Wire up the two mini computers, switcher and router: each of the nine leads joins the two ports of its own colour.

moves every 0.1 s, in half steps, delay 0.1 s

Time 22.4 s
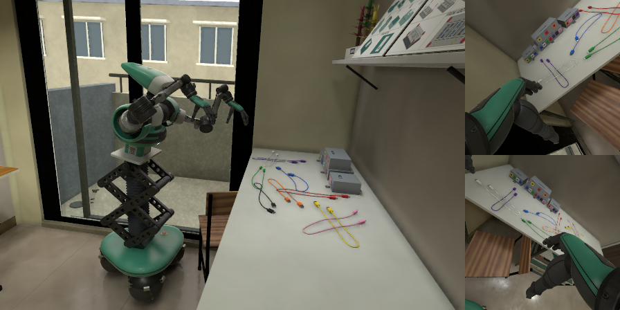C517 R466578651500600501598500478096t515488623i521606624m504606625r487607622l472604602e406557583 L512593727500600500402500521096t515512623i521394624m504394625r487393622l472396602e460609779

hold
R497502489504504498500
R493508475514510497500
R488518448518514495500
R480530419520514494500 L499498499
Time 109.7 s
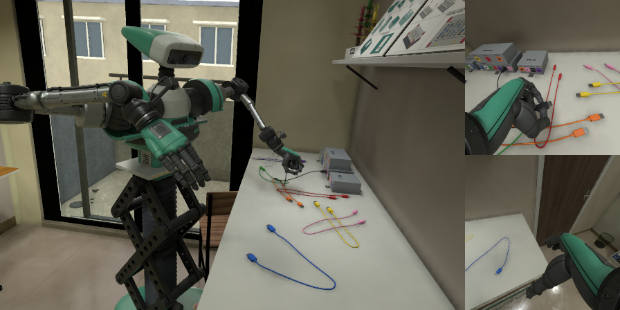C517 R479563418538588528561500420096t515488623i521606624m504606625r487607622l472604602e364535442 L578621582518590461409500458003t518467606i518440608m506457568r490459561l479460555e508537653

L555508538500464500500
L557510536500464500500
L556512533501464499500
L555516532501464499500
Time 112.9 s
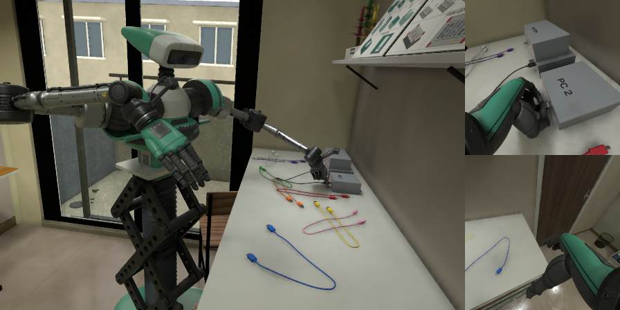C517 R479563418538588528561500420096t515488623i521606624m504606625r487607622l472604602e364535442 L623638601546589494488500401003t517467606i518440608m506457568r490459561l479460555e532570624

hold
hold
hold
L498500496
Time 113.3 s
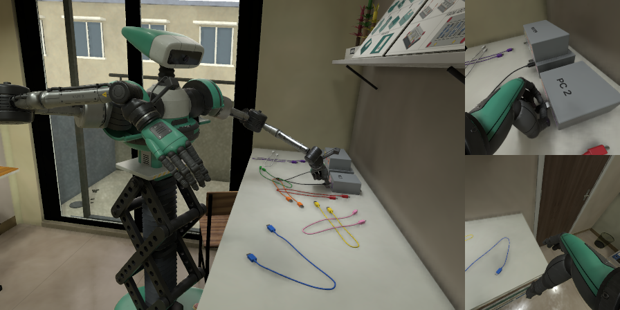C517 R479563418538588528561500420096t515488623i521606624m504606625r487607622l472604602e364535442 L623638601546589494488500401003t518467606i518440608m506457568r490459561l479460555e532570624

L497498494
L499496499
L500496506
L499496501
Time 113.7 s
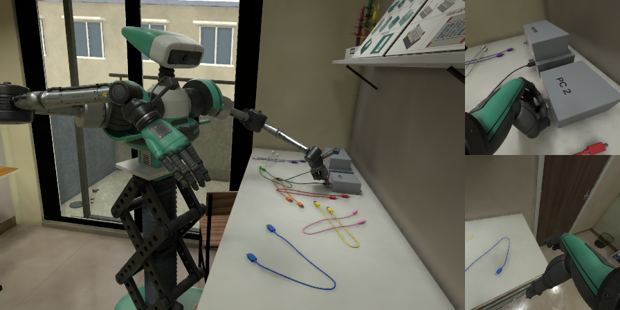C517 R479563418538588528561500420096t515488623i521606624m504606625r487607622l472604602e364535442 L623638601546589494488500401003t518467606i518440608m506457568r490459561l479460555e532570624

L498496496
L501498499
L503502506
L501504501506500500500
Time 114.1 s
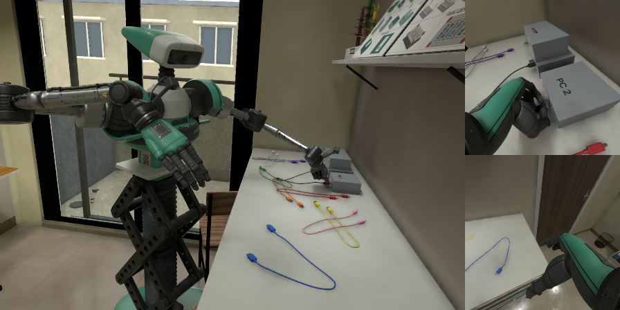C517 R479563418538588528561500420096t515488623i521606624m504606625r487607622l472604602e364535442 L623637600546589494488500401003t518467606i518440608m506457568r490459561l479460555e532570624

L500506497510500498500
L501506499497500500500
L503504506485500502500
L502500504490500502500
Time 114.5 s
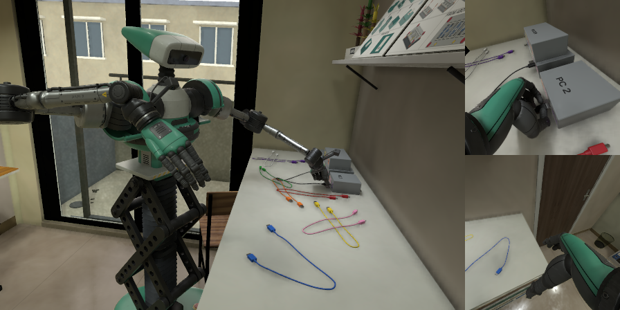C517 R479563418538588528561500420096t515488623i521606624m504606625r487607622l472604602e364535442 L623639601546589496488501401003t518467606i518440608m506457568r490459561l479460555e532571623

L501496496503502500500
hold
L500498500503500500500
hold
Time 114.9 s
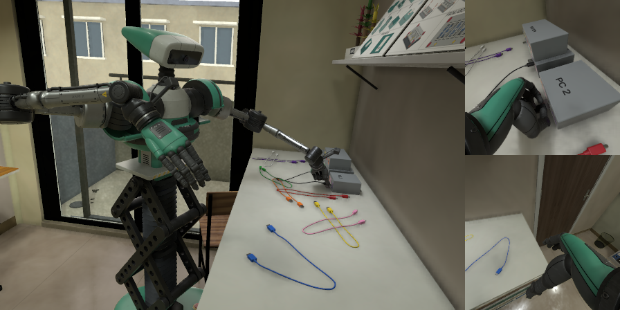C517 R479563418538588528561500420096t515488623i521606624m504606625r487607622l472604602e364535442 L624638601546589493487499401003t518467606i518440608m506457568r490459561l479460555e532570624

hold
hold
L492500500
L485498502
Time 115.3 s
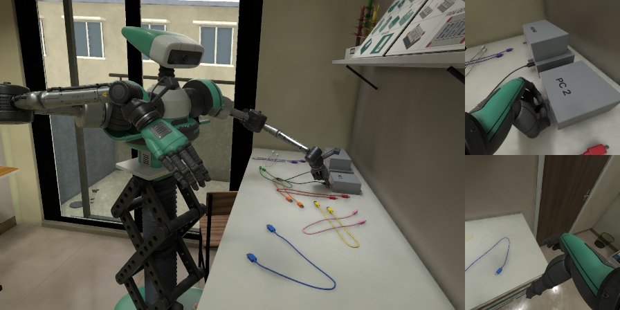C517 R479563418538588528561500420096t515488623i521606624m504606625r487607622l472604602e364535442 L624638601546589494487500401003t518467606i518440608m506457568r490459561l479460555e532570624

L486496503
L493494502
hold
hold
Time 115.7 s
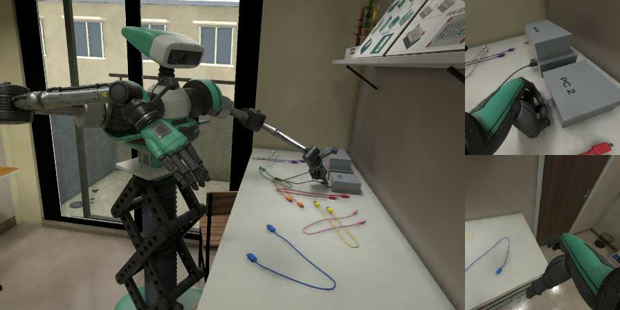C517 R479563418538588528561500420096t515488623i521606624m504606625r487607622l472604602e364535442 L621638601546589494487500401003t518467606i518440608m506457568r490459561l479460555e531570626

hold
L504496498498496490500
L510492498498492482500
L510492498498492487500
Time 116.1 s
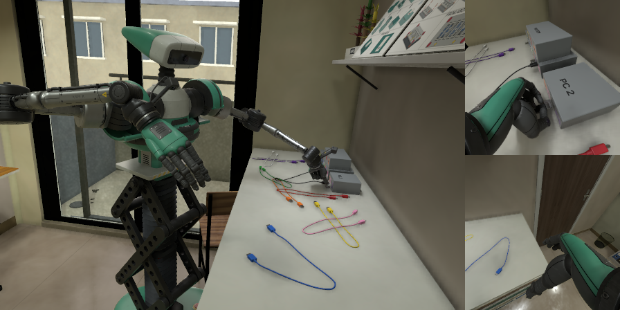C517 R479563418538588528561500420096t515488623i521606624m504606625r487607622l472604602e364535442 L622637601550586494489500401003t518467606i518440608m506457568r490459561l479460555e531570626

L510496498
L507498498
L506500500
L506500500
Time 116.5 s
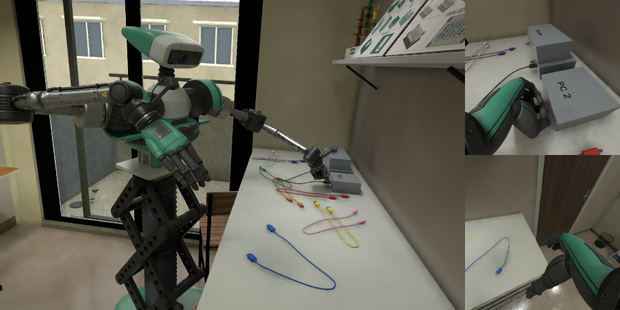C517 R479563418538588528561500420096t515488623i521606624m504606625r487607622l472604602e364535442 L624636601553585495492499400003t518467606i518440608m506457568r490459561l479460555e531571625

L506500500
hold
hold
hold
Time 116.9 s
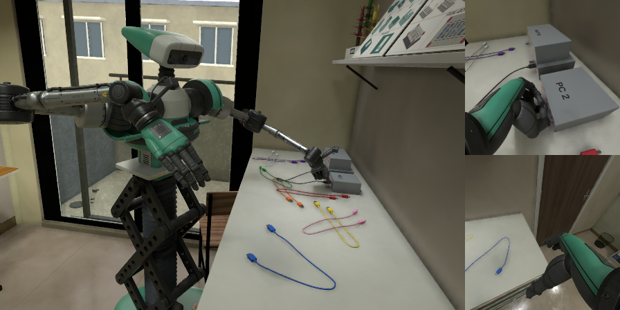C517 R479563418538588528561500420096t515488623i521606624m504606625r487607622l472604602e364535442 L625636601553585495492499400003t518467606i518440608m506457568r490459561l479460555e531571624

hold
hold
hold
L487498502
L476496505501502501500
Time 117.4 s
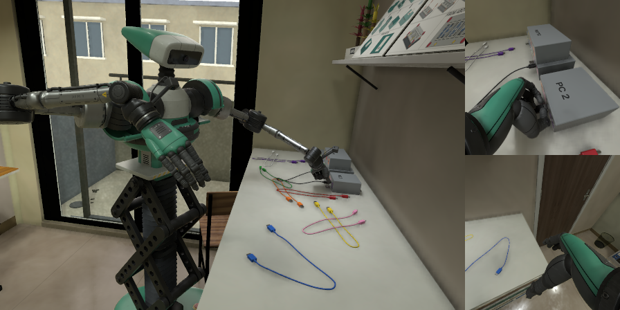C517 R479563418538588528561500420096t515488623i521606624m504606625r487607622l472604602e364535442 L625636601553585495492499400003t518467606i518440608m506457568r490459561l479460555e531571624

L464496510502504504500
L455496513502504504500
L452502516502504504500
L455510519500504506500
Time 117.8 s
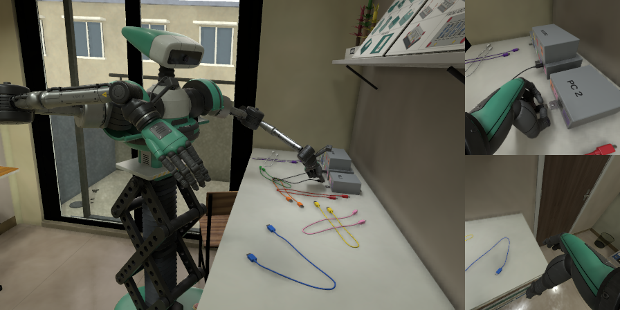C517 R479563418538588529561500420096t515488623i521606624m504606625r487607622l472604602e364535442 L616636603551586495489500401003t518467606i518440608m506457568r490459561l479460555e528568630

L467524515502504507500
L479532511500504506500e496494507
L490532505500504506500
L497522503m500499500
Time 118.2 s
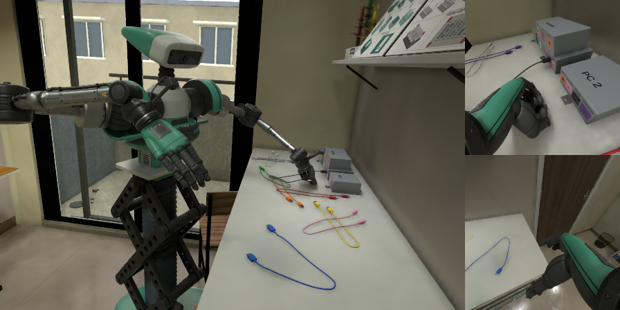C517 R479563418538588528561500420096t515488623i521606624m504606625r487607622l472604602e364535442 L610641606547588493486500401003t518467606i518440608m506457568r490459561l479460555e526566635

L497514500t500501500i500500499m500500502r500500501
Lt499505501i499495500m500500504r500500502l500500502
Lt499507500i499491500m500500505r500502503l500501503
L501500501t499506501m500500504r500501503
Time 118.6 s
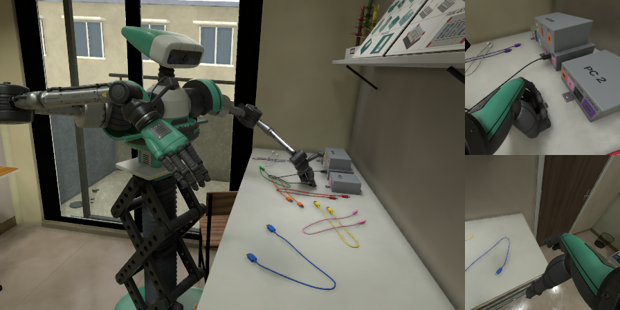C517 R479563418538588528561500420096t515488623i521606624m504606625r487607622l472604602e364535442 L609644606546588493486500401008t517470606i518437608m506457571r490459563l479460557e526566634

Lt500503500l500500502
Lr500500502
Lr500500501l500500501
hold
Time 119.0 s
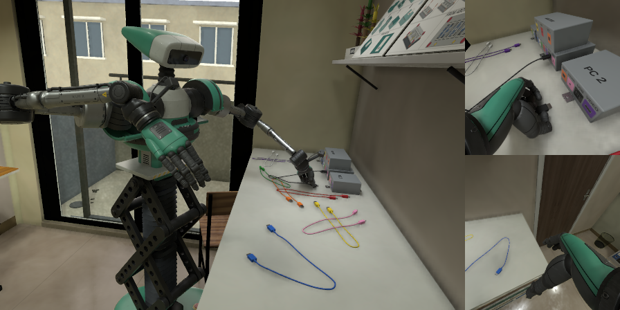C517 R479563418538588528561500420096t515488623i521606624m504606625r487607622l472604602e364535442 L609644606546588493486500401015t517474607i517432608m506457574r490460566l479461559e526567634

hold
L500496500
L494480500
L487464502
L475460504
